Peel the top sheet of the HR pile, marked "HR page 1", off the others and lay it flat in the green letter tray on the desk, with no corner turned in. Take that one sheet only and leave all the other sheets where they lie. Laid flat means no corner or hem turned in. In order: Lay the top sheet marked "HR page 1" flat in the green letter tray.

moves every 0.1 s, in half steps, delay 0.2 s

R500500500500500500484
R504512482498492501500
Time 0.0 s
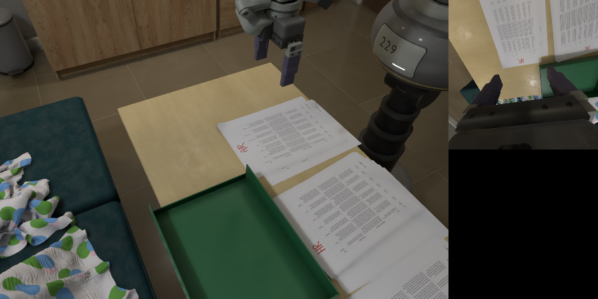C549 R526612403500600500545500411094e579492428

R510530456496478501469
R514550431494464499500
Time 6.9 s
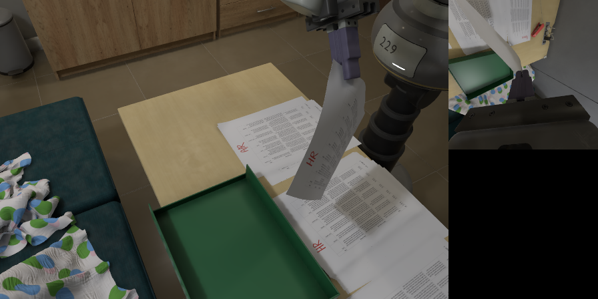C549 R547579354517573434553436444002e573491453

hold
hold
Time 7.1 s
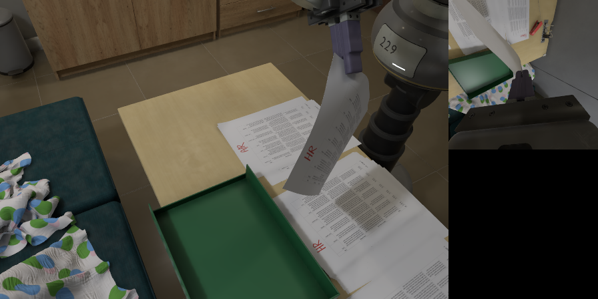C549 R546578354517572433551436443002e574489453

hold
hold
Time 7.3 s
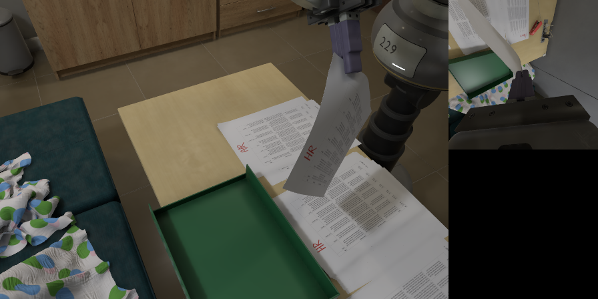C549 R546578354517572433551436443002e574489453

R474498484500518500500
R448496469500534500500
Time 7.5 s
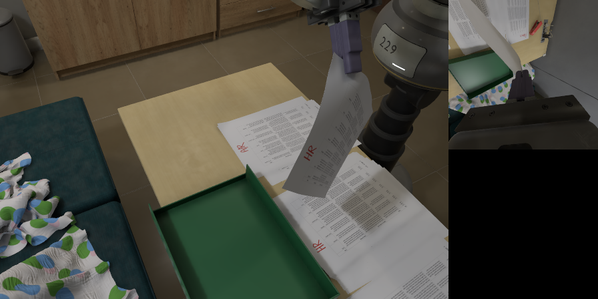C549 R546578354517572433551436443002e574489453

R422494453499548498500
R414494446497552500500
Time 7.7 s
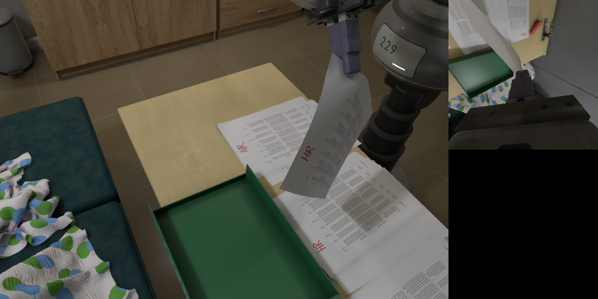C549 R543578352512572432547436440002e574489452

R412494443497554500500
R409494440497556500500
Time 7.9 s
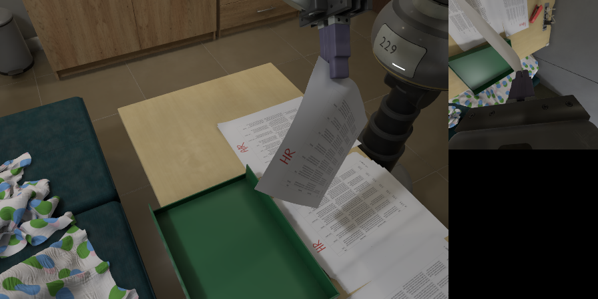C549 R537577348504572431539435434002e574490448

R410496437497556500500
R410496434496556501500
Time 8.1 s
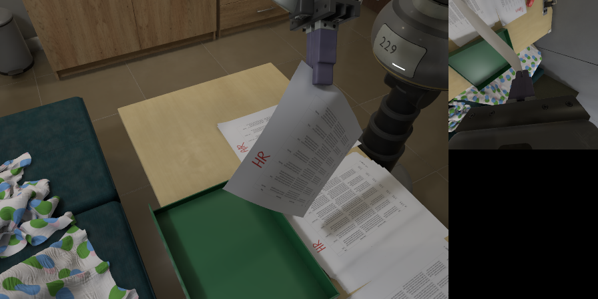C549 R530577344494572431528434430002e575490443

R409498432496556501500
R411498431496556501500
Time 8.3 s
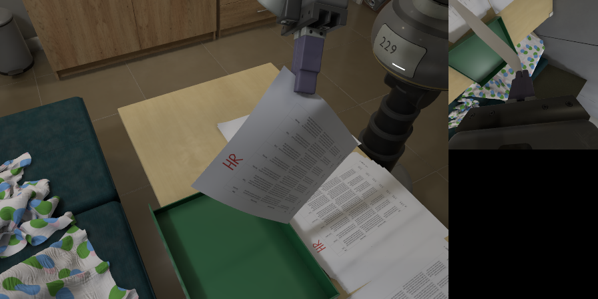C549 R523577339484571432517434427002e576491436

R410500424494556502500
R410504420493556500500
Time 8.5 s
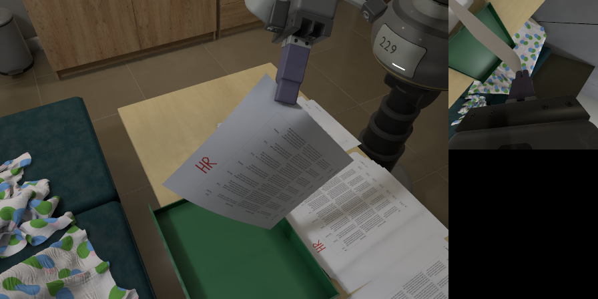C549 R517577335477571433509433426002e576492433

R411510414491556501500
R412520413492554503500
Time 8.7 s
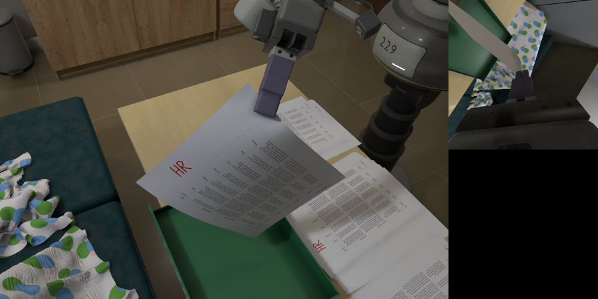C549 R508578328465570437495432427002e580496418

R426548418495548504500
R444574437500538503500
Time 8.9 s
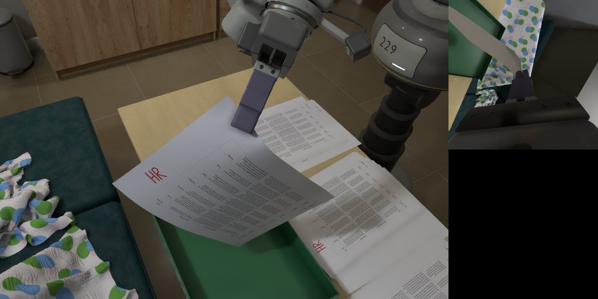C549 R503579323459569441487431429002e581499413

R478586494507524500500
R510586555514512495500
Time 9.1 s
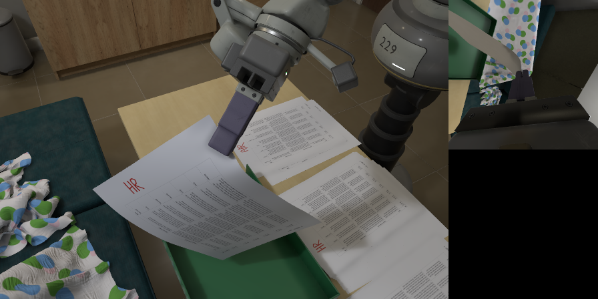C549 R495584315450568447476430433002e586513397

R532582603520502490500
R542586623522498486500
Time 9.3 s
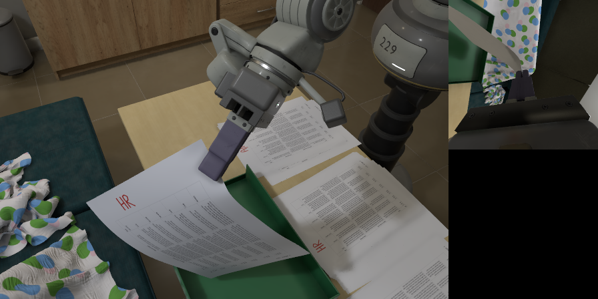C549 R495592316448570451473432432002e587517394

R541602614523496484500
R538618601523496484500
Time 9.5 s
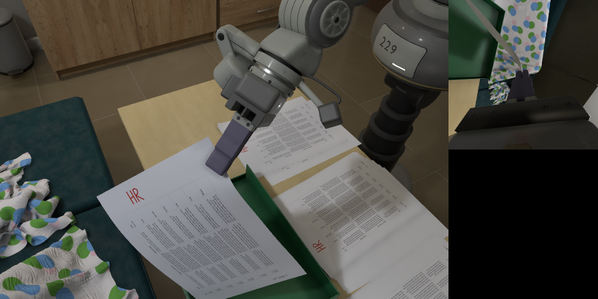C549 R498598326450574455471437428002e586512397

R533630583519498486500
R531640567516498488500
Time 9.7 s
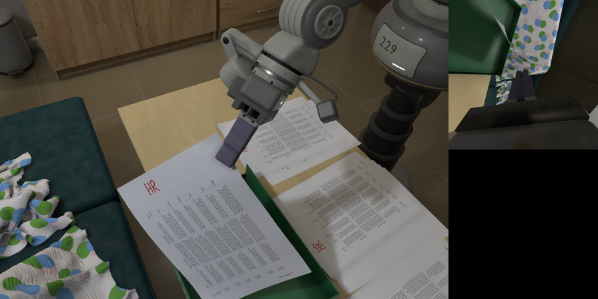C549 R501606334453578459469442425002e584511399

R527646554513498491500
R526648550509496491500
